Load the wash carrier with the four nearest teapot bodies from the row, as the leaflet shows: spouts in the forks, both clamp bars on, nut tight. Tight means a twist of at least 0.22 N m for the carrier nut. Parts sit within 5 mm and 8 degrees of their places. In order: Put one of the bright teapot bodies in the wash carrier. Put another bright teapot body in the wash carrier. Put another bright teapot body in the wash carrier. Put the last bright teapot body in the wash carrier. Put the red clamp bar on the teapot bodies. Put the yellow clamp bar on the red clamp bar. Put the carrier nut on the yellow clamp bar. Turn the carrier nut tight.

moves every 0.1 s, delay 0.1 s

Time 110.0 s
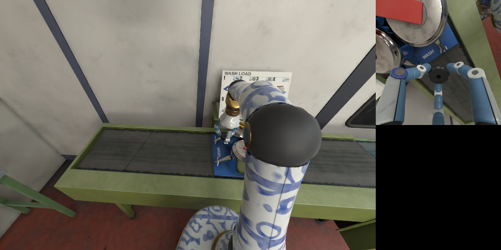C542 R547620366499600500408499462036t500475645i523514645m477513645e533535289

R551491512500486499500
R551492511501486499500
R551492511501486499500
R551494511500486499500
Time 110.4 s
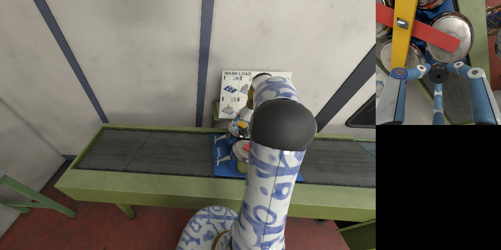C542 R569616371499600500418499443036t500474645i523513645m477513645e540539297

R549497511500486499500
R542502509501488500500e517514520
R532506507501491500500e517512514
R519508505501494499500e516507505
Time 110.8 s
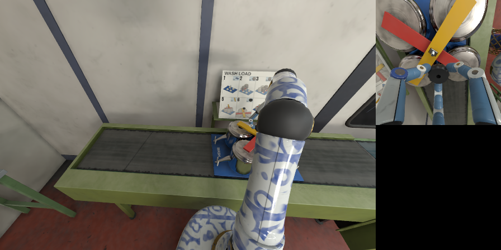C542 R590615375499600500431499428036t500474645i523513645m477513645e548545306

R510508502501497499500e513502499
R503504500500498499500
R501501500
hold
